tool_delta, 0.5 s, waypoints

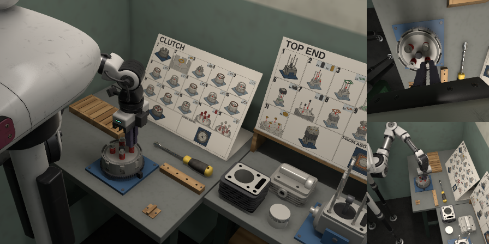R -106 735 887, -1 100 0, 51 0 86, 9. Base. Camera 1643, 4 59 80, 100 -6 0

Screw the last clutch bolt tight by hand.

R500501499499500611491 B500500500
